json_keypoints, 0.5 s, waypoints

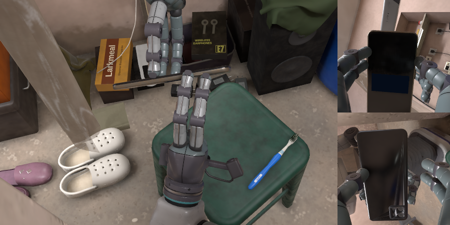R 429 -320 855, -36 75 -55, 19 -52 -83, 80, tips 0 -47 146, 12 49 147, -12 50 147. L 367 -325 857, 24 -75 62, 22 -58 -79, 66, tips 0 40 145, 12 -41 146, -12 -47 147. Camera 202 -67 1322, 33 -36 -87, -84 -53 -10
{"right": {"points": [472.7, -410.4, 920.8, 420.1, -294.2, 896.1, 438.7, -346.1, 813.2], "thumb": [0.0, -47.1, 145.8], "index": [11.5, 49.4, 146.7], "middle": [-11.5, 49.7, 146.6]}, "left": {"points": [337.8, -234.6, 782.7, 376.2, -349.5, 822.5, 357.3, -299.7, 890.6], "thumb": [0.0, 39.9, 145.0], "index": [11.5, -40.7, 146.3], "middle": [-11.5, -46.7, 147.4]}}

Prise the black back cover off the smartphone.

{"right": {"points": [482.2, -404.6, 920.2, 421.0, -291.8, 897.5, 442.2, -343.3, 812.4], "thumb": [0.0, -49.1, 145.8], "index": [11.5, 49.5, 146.5], "middle": [-11.5, 49.4, 146.2]}, "left": {"points": [338.6, -234.5, 782.3, 375.6, -345.2, 827.7, 360.0, -304.2, 884.1], "thumb": [0.0, 15.5, 139.8], "index": [11.5, -20.9, 142.8], "middle": [-11.5, -14.8, 142.3]}}
